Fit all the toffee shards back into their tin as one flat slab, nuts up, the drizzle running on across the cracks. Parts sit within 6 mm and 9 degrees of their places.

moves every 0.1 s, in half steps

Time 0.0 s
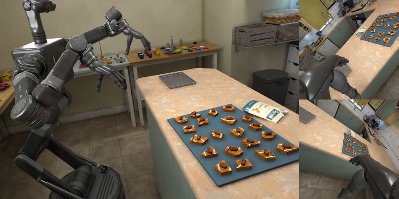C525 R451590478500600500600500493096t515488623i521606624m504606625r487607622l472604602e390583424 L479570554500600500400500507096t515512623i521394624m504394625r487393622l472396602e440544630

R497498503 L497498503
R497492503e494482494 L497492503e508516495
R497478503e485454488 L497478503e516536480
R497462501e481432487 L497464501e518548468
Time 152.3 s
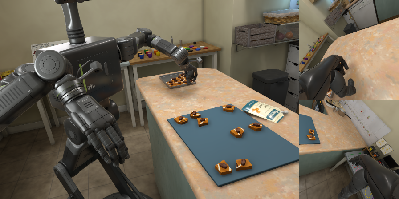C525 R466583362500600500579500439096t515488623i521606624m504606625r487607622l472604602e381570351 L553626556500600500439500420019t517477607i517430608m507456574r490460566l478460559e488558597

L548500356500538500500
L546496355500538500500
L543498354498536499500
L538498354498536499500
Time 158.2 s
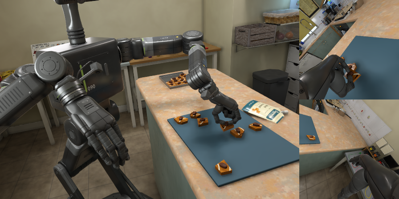C525 R466583362500600500579500439096t515488623i521606624m504606625r487607622l472604602e381570351 L564624443501600500401501513003t518467607i518443608m507456564r490459557l479460552e547558524

L498500651500468500500
L498502652501468503500
L496498650501468503500r499499499
L494498651502468501500
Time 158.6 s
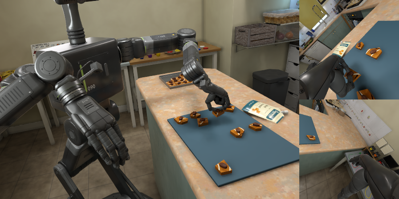C525 R466583362500600500579500439096t515488623i521606624m504606625r487607622l472604602e381570351 L564624472500600500400500493003t518467607i518443608m507455563r490458556l478459551e542559547

L493500648500470500500
L492500650500470500500
L491500648502470501500
L489498647502470501500
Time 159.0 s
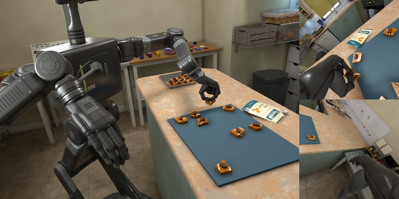C525 R466583362500600500579500439096t515488623i521606624m504606625r487607622l472604602e381570351 L562624500500600499404500473003t518467607i518443608m507455563r490458556l478459551e528559571

L490498645502470501500
L489498647500468500500
L488500645500468500500e388498580
L488498645500470500500e383502570
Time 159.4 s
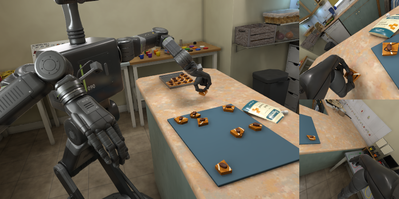C525 R466583362500600500579500439096t515488623i521606624m504606625r487607622l472604602e381570351 L560624528500600499411500454003t518467607i518443608m507455563r490458556l478459551e508559588

L485498646502470501500e381504559
L484498643502470501500e383502547
L483500645502468501500
L483500645500468500500
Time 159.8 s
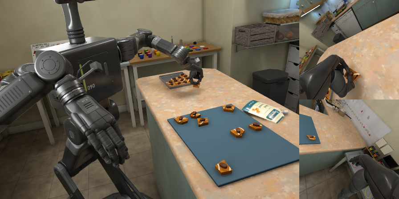C525 R466583362500600500579500439096t515488623i521606624m504606625r487607622l472604602e381570351 L557624557500600500423500437003t518467607i518443608m507455563r490458556l478459551e485559598

L481498644500470500500
L481498646500470500500
L480498642502470501500e425498507
L482498642503468499500e442504502
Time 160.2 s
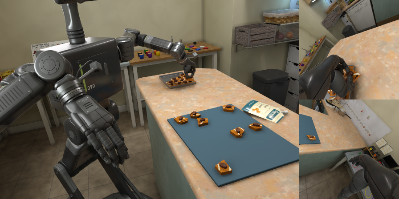C525 R466583362500600500579500439096t515488623i521606624m504606625r487607622l472604602e381570351 L553624585500600499437499422003t518467607i518443608m507455563r490458556l478459551e468557600

L481498640502468501500
L480498644500470500500
L478500641500470500500
L478500643503470499500
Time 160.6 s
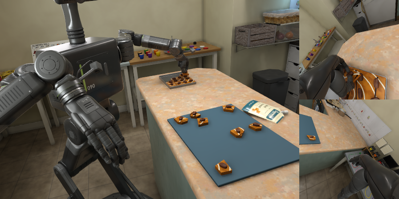C525 R466583362500600500579500439096t515488623i521606624m504606625r487607622l472604602e381570351 L549625613500600499454499411003t518467607i518443608m507455563r490458556l478459551e461557600

L479504628503472499500e494510500
L480510612502476501500
L487516583500482500500
L494518547502488501500
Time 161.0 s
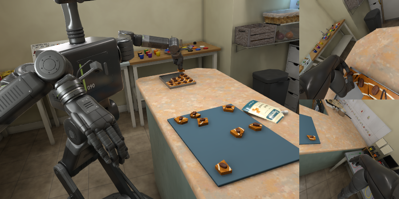C525 R466583363500600500579500439096t515488623i521606624m504606625r487607622l472604602e381570351 L545627635500600499469499405003t518467607i518443608m507455563r490458556l478459551e461559600

L497514520
L501506504
hold
hold
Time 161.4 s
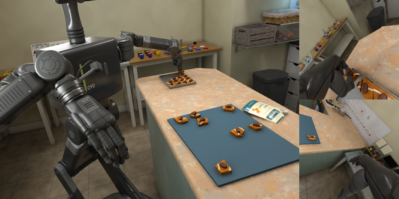C525 R466583362500600500579500439096t515488623i521606624m504606625r487607622l472604602e381570351 L544629639500600500472500404003t518467607i518443608m507455563r490458556l478459551e462560600

hold
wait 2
L501496492
L502496490
hold
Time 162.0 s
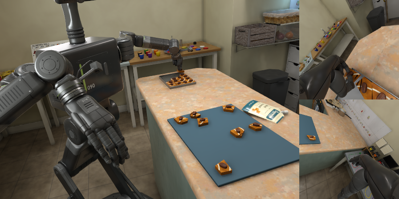C525 R466583362500600500579500439096t515488623i521606624m504606625r487607622l472604602e381570351 L544629638500600500472500404003t518467607i518443608m507455563r490458556l478459551e462560600

hold
hold
L501504498500504500500
L500510500501508498500
L498516499501508498500t499493496r500499500
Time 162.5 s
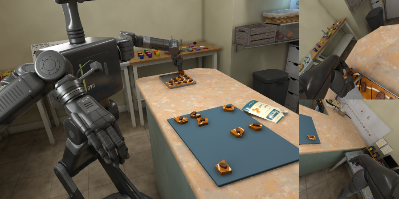C525 R466583362500600500579500439096t515488623i521606624m504606625r487607622l472604602e381570351 L545630638500600500470500405003t518467607i518443608m507455563r490458556l478459551e462560600

L501518498
L501516496
L504514495
L504508495
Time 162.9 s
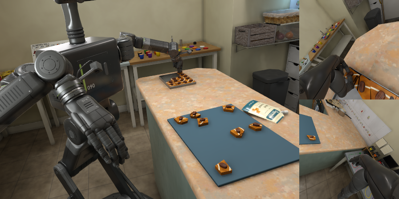C525 R466583362500600500579500439096t515488623i521606624m504606625r487607622l472604602e381570351 L545634638501600500468500405003t517467607i518443608m507455563r490457556l478459551e462561600

L503504497
L501500498
hold
hold
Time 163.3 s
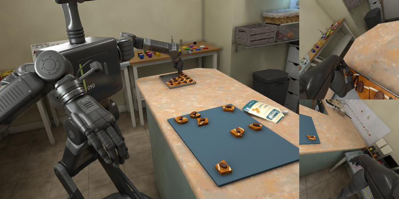C525 R466583362500600500579500439096t515488623i521606624m504606625r487607622l472604602e381570351 L545635638501600500468500405003t518467607i519443608m507455563r490457556l478459551e462562600

hold
Lt500495497i502507496
L501500496t500498499i501503499
L501498496t500501500i500499500
Lt500502500
L501496498t500503501i499498500
L501492498t500503501i499497500
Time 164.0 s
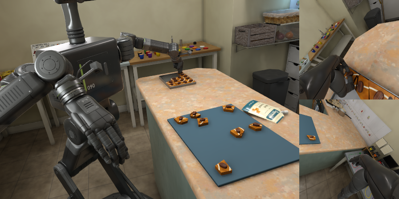C525 R466583362500600500579500439096t515488623i521606624m504606625r487607622l472604602e381570351 L545635638501600500468500405006t517469607i518441608m507455563r490457556l478459551e462562600

L499480497t500506501i499493500m500501502r500501501l500501501
L501468492500502500500t499508499i499489499m500501505r500500503l501502503
L505460468500510500500t499505499i499492499m500502507r500502506l501502505
L514460437500520500500m500501507r500501503
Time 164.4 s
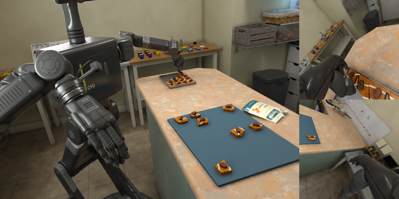C525 R466583363500600500579500439096t515488623i521606624m504606625r487607622l472604602e381570351 L546629634501600500464500407018t517477607i517430608m507457569r490459561l479461555e461560600

L523468402500532500500m499500506r500503504e487488500
L529480374501542503500r500502503l500500502e494494500
L531488358500548500500r500501503
L528496353500550500500m500500501r500500502l500500502
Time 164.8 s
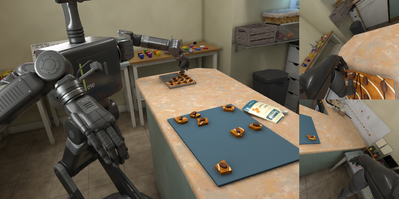C525 R466583362500600500579500439096t515488623i521606624m504606625r487607622l472604602e381570351 L551626611501600500440501420018t517477607i517430608m506457573r490461564l478461558e460558600

L526498354500550500500
L524498353499550502500r500499502l501500502e525500501
L519498354497548501500e530504500
L516498352498550499500e534502500
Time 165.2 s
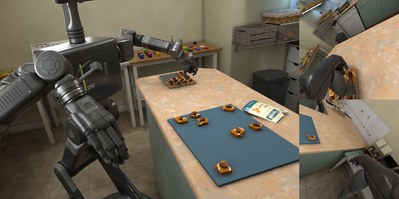C525 R466583362500600500579500439096t515488623i521606624m504606625r487607622l472604602e381570351 L555626583500600500418500443018t517477607i517430608m506457574r490460566l479461560e464557600

L509498352500550500500e543498499
L505498353500550500500e550502497
L499498351500550500500e557504495
L495498351498550499500e560504494
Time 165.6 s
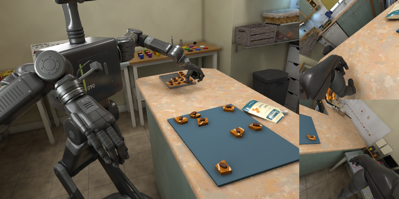C525 R466583362500600500579500439096t515488623i521606624m504606625r487607622l472604602e381570351 L556625555501600501404501474018t517477607i517430608m506457574r490460566l479461560e473558600

L488498351497550501500e573504486
L483500353499550502500e581502483
L481498355500550500500e587504478
L476500355500550500500
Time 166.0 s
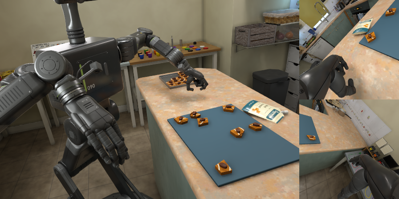C525 R466583362500600500579500439096t515488623i521606624m504606625r487607622l472604602e381570351 L553626527500600500400500507018t517477607i517430608m506457574r490460566l479461560e488558597

L472498354498550499500
L467500356500548500500
L465500357500548500500
L463502361499548502500
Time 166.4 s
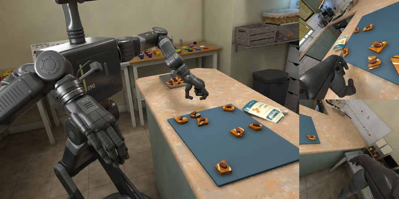C525 R466583362500600500579500439096t515488623i521606624m504606625r487607622l472604602e381570351 L546626500500600501408500538018t517477607i517430608m506457574r490460566l479461560e509559587

L466508377497542501500
L471516398498534499500
L481522436500522500500
L489522466500512500500
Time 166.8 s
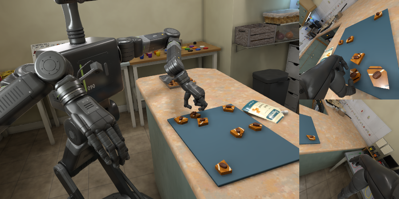C525 R466583362500600500579500439096t515488623i521606624m504606625r487607622l472604602e381570351 L542629482500600500418500557018t517477607i517430608m506457574r490460566l479461560e525560574

L496516488
hold
hold
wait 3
L499498502
